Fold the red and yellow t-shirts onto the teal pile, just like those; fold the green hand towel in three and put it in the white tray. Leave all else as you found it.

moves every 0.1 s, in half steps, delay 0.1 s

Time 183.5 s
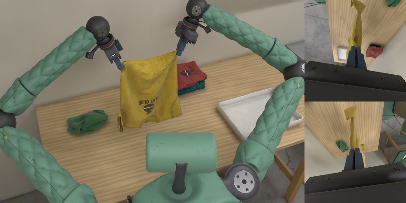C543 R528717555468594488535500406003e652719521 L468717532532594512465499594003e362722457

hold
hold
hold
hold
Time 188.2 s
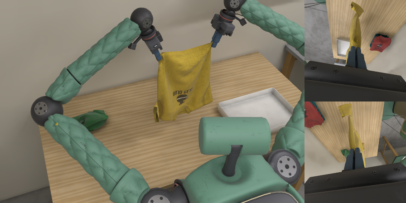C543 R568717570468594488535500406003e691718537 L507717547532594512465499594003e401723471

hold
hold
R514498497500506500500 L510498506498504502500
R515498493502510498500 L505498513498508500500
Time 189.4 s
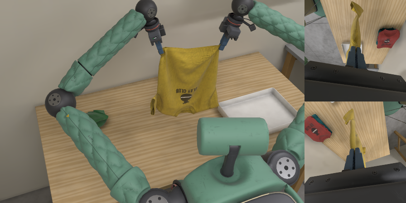C543 R578718565472596499504500400003e700719529 L511718562528596501495500600003e413723485

R514498479499524496500 L512500536501524506500e543472527
R514500481501524496500 L514500536501524506500e543478527
R514500481501524496500 L516500535501524504500e545478527
R512500481499524496500 L516500537501524504500e546474525
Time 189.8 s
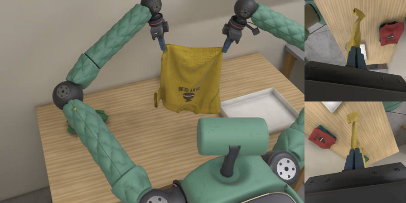C543 R581718562476597504486501401003e703718526 L514719571525597496514501599003e421717489

R508500480499524496500 L516500537503524503500e550482530
R506500480499524496500 L518500535503524503500e551494536
R505500478499524494500 L520500535503524503500e552488534
R504500481499526494500 L520500535503524503500e555476527
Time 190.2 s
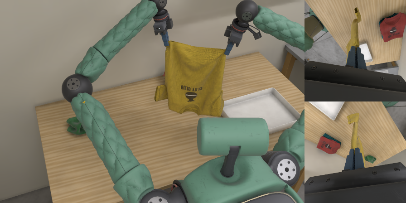C543 R583719558480598507469500405003e705717524 L519719579521598493531500595003e430712494

R502500479499524496500 L520500535503524503500e558484530
R502500479497524497500 L524502534503524503500e559496536
R500500482497524497500 L524502534503524503500e560490532
R498502482499524496500 L523502532503524503500e561482526
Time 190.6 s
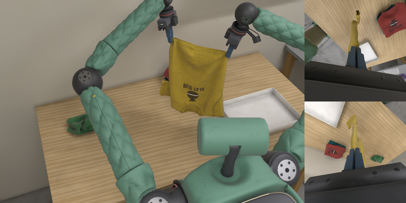C543 R584720555484598509452500412003e705715523 L524720588517598491548500588003e440708498

R496502480500524498500 L525502529503524503500e564490529
R494500481498524498500 L525502529503526503500e565502535
R494502483497524497500 L527502529505524503500e563508535
R492504483497524497500 L529502530505524503500
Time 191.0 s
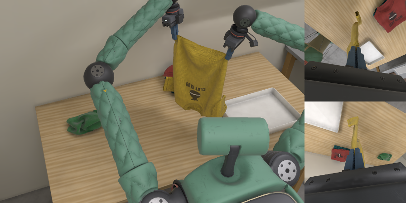C543 R583721552488599510437500422003e704712523 L530721595513599490563500578003e451705502

R490504484497524497500 L529504529503524503500
R490502484497526497500 L529504529503524503500
R489502486498526498500 L530504526504524501500
R487502487498524498500 L532504526504526501500
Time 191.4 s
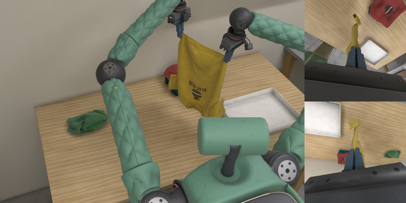C543 R581723549492599510424500435003e702710524 L536723602509599490576500565003e462707507

R485504487498524498500 L531504522503524503500
R485504487498524498500 L533504521503524503500e575506523
R483504489498524498500e485486505 L533504521504524501500
R483504489498524498500 L533502519504524501500
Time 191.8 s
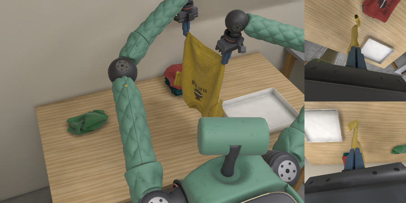C543 R578724547495599509412500452003e699707524 L545724608505599491587500548003e473707511

R484504491498522498500 L528504516504522501500
R484502493498520498500 L525504513502520502500
R487502495500514498500 L518502508502514500500
R490500494500510500500 L515500503502510500500
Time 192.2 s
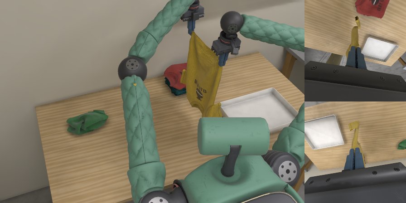C543 R575726547497600508407501463003e696704525 L550726611503600491593500538003e482708513

R495498495 L504498499
hold
hold
hold
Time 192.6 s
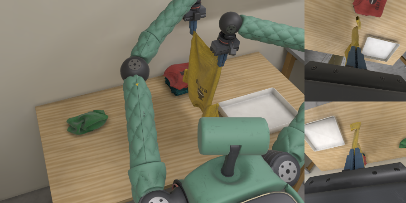C543 R575726546497600508406500465003e696704525 L550726612503600492593500536003e483708513

L499498496500502500500
hold
hold
hold
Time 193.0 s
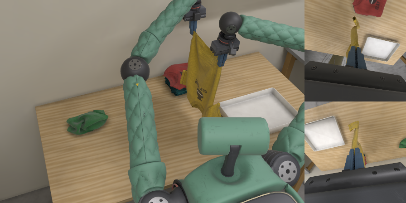C543 R575726547497600508407500465003e696704525 L550726612503600492594500535003e483708513

hold
hold
hold
hold
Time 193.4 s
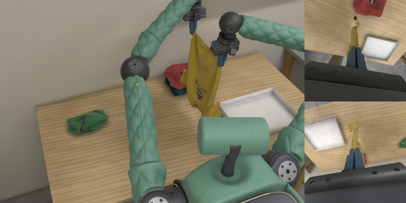C543 R575726546497600508407500465003e696704525 L550726612503600492594500535003e483708513

hold
hold
hold
hold
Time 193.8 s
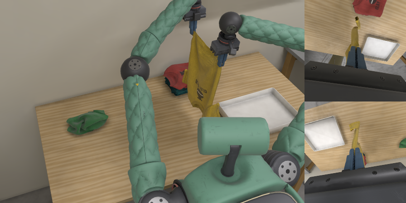C543 R575726547497600508407500464003e696704525 L550726612503600492594500535003e483708513

hold
hold
hold
hold
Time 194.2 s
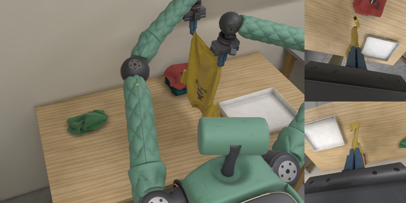C543 R575726547497600508407500464003e696704525 L550726612503600492594500535003e483708513

hold
hold
hold
hold
hold
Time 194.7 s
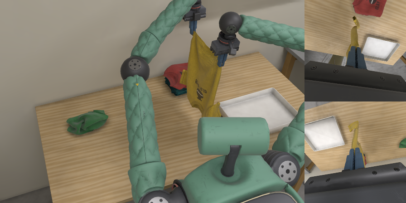C543 R575726547497600508407500464003e696704525 L550726612503600492594500535003e483708513

R499496494 L498496498
R500496492 L496496499
R500496492 L496496501
R500496492
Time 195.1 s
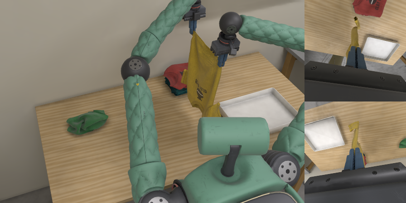C543 R575726546497600508407500464003e696704525 L550726612503600492594500535003e483708513

R500496490 L498498500
R500498490 L496498501
R500498492 L496496501
R500496492 L496496501
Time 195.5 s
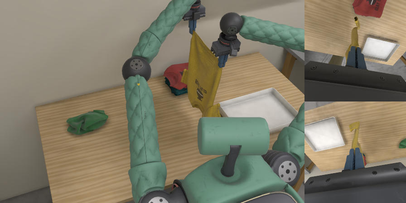C543 R576726545497600508407500464003e697704525 L550726614503600492594500535003e485709514

R500496492 L496496501
R500496492 L496498501
R500498492
R500496492 L496498499
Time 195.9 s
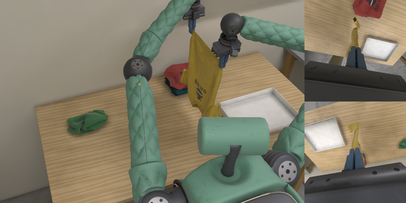C543 R576726544497600508407500464003e697704524 L549726614503600492594500535003e486709514

R500496492 L496496501
R500496492 L496496501
R500498492 L496496501
R500496492 L496498501
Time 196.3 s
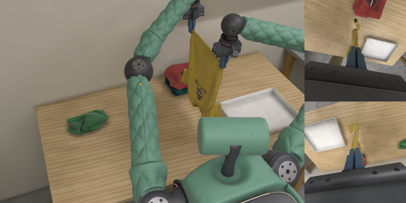C543 R576726543497600508406500465003e698704524 L549726615503600492594500535003e487709514

L498498498
R499496494
hold
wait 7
R497516497500502498500 L497514495
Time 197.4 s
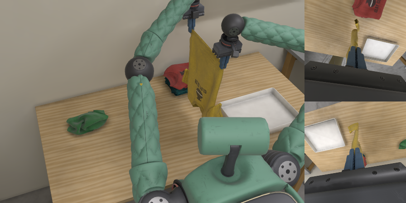C543 R577726542497600508407500465003e698704524 L549726616503600492594500535003e487709514

R493536495499502496500 L494534493502500500500e495522507
R486552493499500496500e493514514 L488554490503500497500
R477558491499500496500e487510517 L477558487503498495500
R466560483499500494500 L465560481505500495500
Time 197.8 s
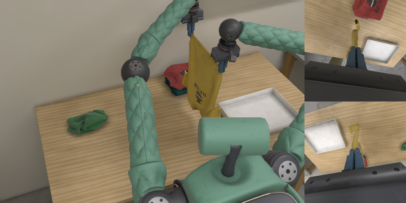C543 R575734542499600508406502465003e696705526 L547734615504600494594499535003e477713514

R453554480500500492500 L454552477505500493500
R439546474500500492500 L439546474505500493500
R430544468500500492500e423476539 L428544469507500492500e413540484
R427542467500500492500e418474538 L425542467507500492500e414538480
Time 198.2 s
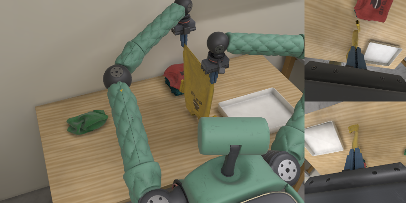C543 R564746538505600507407507465003e683701533 L537746611508600497593493535003e456720511

R430540468502500491500e416480537 L428540469505500493500e422540482
R432542470503500493500e412486538 L432540470503500493500e428542479
R432544472501500494500e410488538 L432544472503500493500e431544476
R435544473501500494500e410492536 L432544472503500493500e433544476
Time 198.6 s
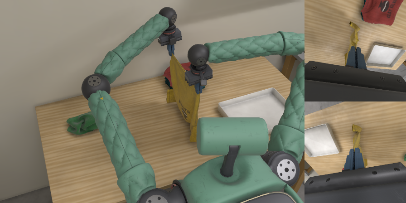C543 R549756532511599509407514465003e665695540 L521756605513599501593487535003e437727504

R434548471501500494500e405496535 L432548472505500495500e434546471
R434552471501500494500e405502533 L434552471503500495500e439548472
R437554473501502496500e406506531 L437552473503500495500e445548473
R439556472501502496500e406510531 L439556474503500495500e447550471
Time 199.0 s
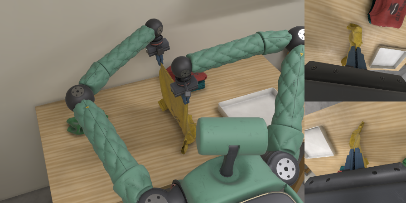C543 R535767527516598509408518465003e646693546 L507767599517598503592483535003e422735496

R443558474501500496500e408514528 L441556476503500495500e450550470
R443558476501500496500e405518525 L443558476503500495500e452552469
R443560476501500496500e403522523 L441558474503500495500e454550467
R441560474501500496500e402524521 L441560474503500495500e456550467
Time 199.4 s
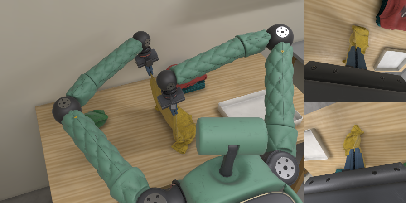C543 R522780522520598509409522466003e626694550 L495780595520598506591479534003e410744488

R441558476501500496500 L443558476503500495500e460546468
R443558476501500494500 L443558476503500493500
R443560476501500494500 L443558476503500495500
R443558476501500496500 L444558477503498495500
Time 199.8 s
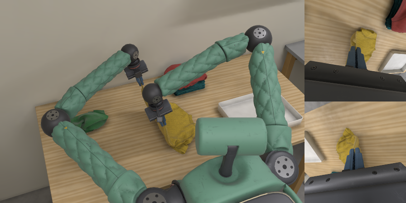C543 R508795517525596510410527466003e605699552 L480795589525597508590474534003e399753478

R446558477501500496500 L446558477503500495500
R447558475501500496500e406538502 L443558476503500495500e469542462
R445558475501500496500e405538498 L445558475503500495500e471538461
R445556475501500496500 L446556477503500495500
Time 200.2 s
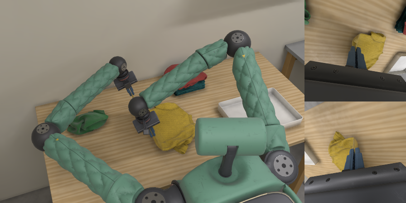C543 R497807513528595510411530466003e586705552 L470806585528596510589470534003e391760468

R443560476501500496500 L444558477503500495500
R444556477503500495500 L444556477503500495500
R441556476503500495500 L443554476503500495500e476536458
R441554476503500495500 L441552474503500495500
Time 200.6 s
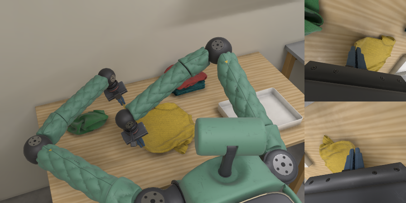C543 R485819508532594512412534467003e567713550 L457819581531594512588466533003e385768458

R441554474501500496500e413550478 L439552474503498493500
R441550474501500496500 L440550476
R439552474503500495500 L437552475501500496500
R437550475 L437550473503500495500e486530464
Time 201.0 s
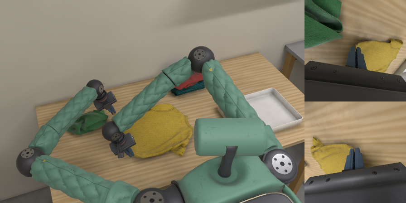C543 R471831503536592513414538467003e550722544 L444831575535593513587463533003e380774448

R437548473502500498500 L437548473503500495500e488530466
R441540474501500496500 L441538476501500496500e492526473
R450532478 L450532478501500496500e493520477
R464524483502500500500 L464522483e497520488
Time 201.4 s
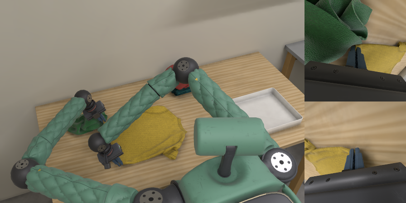C543 R456842497540591514415542468003e535731538 L429842570539591515585458532003e377778440

R475512489502500500500 L475512489e501518494
R489504494 L488504492500500500500e502512502
L497502497e504510507
R502498500 Le505508511
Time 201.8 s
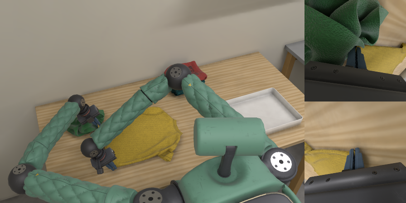C543 R453845496540591514415542469003e532733536 L425844568540590515585457532003e376779437

hold
hold
hold
hold
R504498499
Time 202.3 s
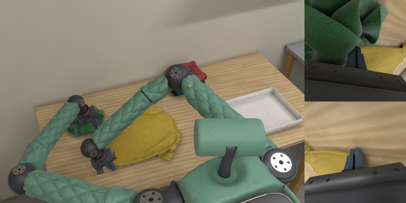C543 R453845496540591514415542468003e532734536 L425844568540590515585457532003e376779437

R506498501
hold
hold
hold
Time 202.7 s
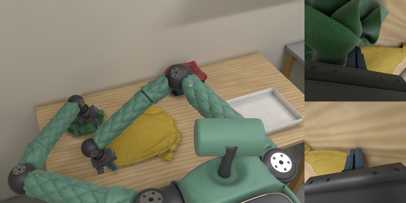C543 R453845496540591514415542468003e532734536 L425844568540590515585457532003e376779437

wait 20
L502496500
hold
hold
hold
L502496498
hold
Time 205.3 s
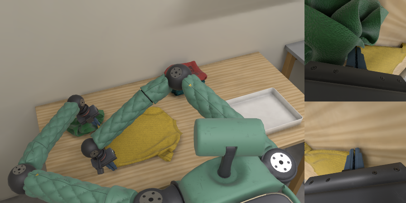C543 R453845496540591514415542468003e532734536 L425844568540590515585457532003e376779437

hold
hold
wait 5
R502498500500500500527 L502496498500500500527
hold
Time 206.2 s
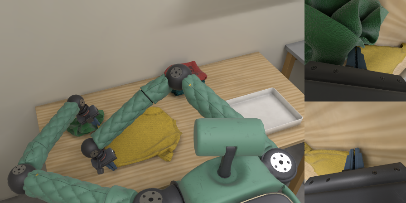C543 R453845496540591514415542468003e532734536 L425843568540591515585458532003e376779437

hold
hold
hold
hold
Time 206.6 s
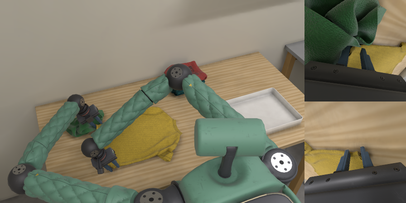C543 R453844496540591514415543469028e532733536 L425843568540591515585457532029e376779437

R500498498498498502500 L502502500498500502500
R495492497498498509500 L500502500496500509500
R489490494496498517500 L495500497494500518500
R479490490491500526500 L488494490490500527500
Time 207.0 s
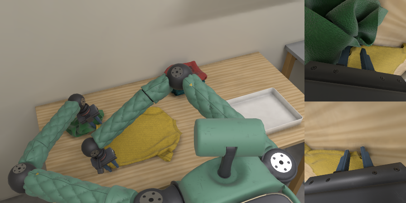C543 R452844496534593513413537467030e534733537 L424843568534593513587463533029e376777438

R475488489486498532500 L484482485486498532500
R482476492486492530500 L488466482486494532500
R492458493487488525500e543498529 L495448479488488527500e504460520
R502432498489482523500 L504432472491482523500
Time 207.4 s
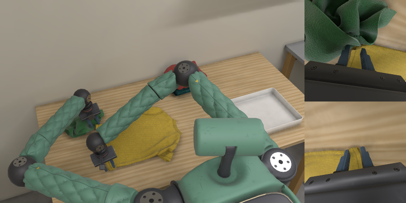C543 R447838494512599504410512458030e543733544 L421836564511599504590488541030e377769441

R513420501492478518500 L511426467491478516500
R528430508494472510500 L515438466494474510500
R543444517497466505500 L517450468495470505500
R559454524498464502500e564488529 L521460467497468503500
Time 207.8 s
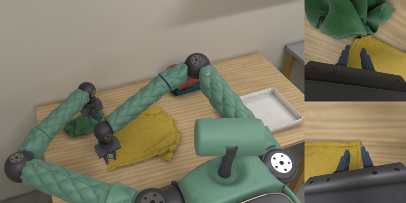C543 R453825496504600502419505442030e556727550 L424825558504600502582496557030e376763439

R572460529498466500500e572488531 L523462466498470502500
R581464533498468500500e583490533 L523466466498472502500
R585468533498470500500e585500533 L522470469498472502500
R585474535498470500500e589506532 L522474471498474502500
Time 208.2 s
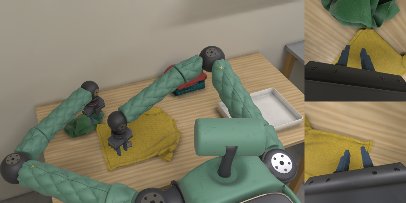C543 R468818503502600502435503424030e574723556 L428818551502600501568498573030e374760435

R587478534498470500500e592504529 L523476473498474502500
R587482534498470500500e593506525 L523482473498474500500
R587484532498470500500e595508522 L521486473498474500500
R587486534498470500500 L520488471498474502500
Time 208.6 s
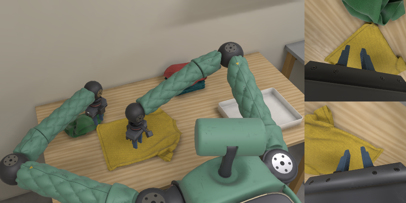C543 R487814510501600501454501411030e596722561 L432815545501600501553499585030e373758433

R585488533500468500500 L522488471498474502500
R584494529500466500500 L522494471498472500500e500500498
R582498527500464500500 L523496473498474500500e500496500
R579498526500464500500 L523496473500476500500
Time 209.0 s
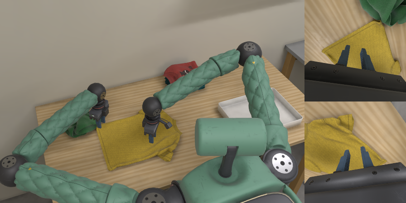C543 R504813517500600500477500403030e617724563 L436813539499600500535500594030e373757431

R577498522500464500500e582516500 L523498473500476500500
R576498520500464500500e581514497 L521498475500476500500
R574496519500466498500e577516495 L519498475500476500500
R565496516500470498500e569516495 L518496478500480500500
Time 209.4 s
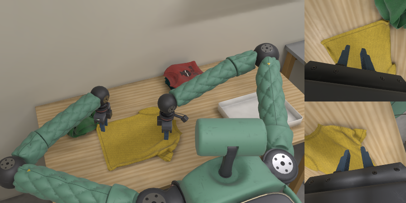C543 R522813522500600500506500400030e635726562 L441814533499600500516500599030e372757428

R554498515500474500500e558516493 L515496482500484500500
R539498508500482500500 L512496487500488500500
R526498505500488500500 L508498492500492500500
R515498501 L505498495
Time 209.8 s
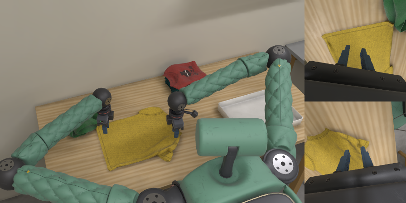C543 R529813524500600500518500402030e645728561 L443813531499600500508500600030e372757427

L503498497500498500500
hold
hold
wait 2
L504496501
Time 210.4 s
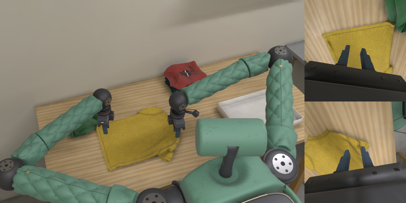C543 R529813524500600500519500402030e646728561 L443814531499600500507500600030e372757427

L506496501
hold
hold
hold
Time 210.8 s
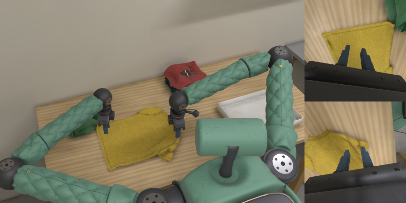C543 R529813524500600500519500402030e646728561 L443813531499600500507500600030e372757427

R498502492500498500500 L506500482500496500500
R492508483500496500500 L511506465500492500500
R486516472500494500500 L514514444500486500500
R483524467500492500500 L517522429500482500500
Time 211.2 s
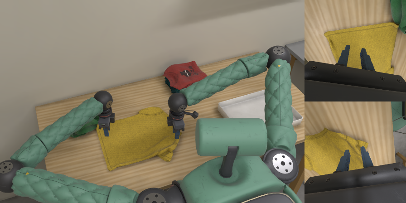C543 R527815521500600500521500402030e642729562 L445815525500600500501500600030e371758423

R483534467500492500500 L519530426500478500500e491510461
R483540469500492500500 L519538428498476500500
R486546472500492500500e456528514 L519544436498476498500
R486554474500492502500e455532512 L518552441500476498500
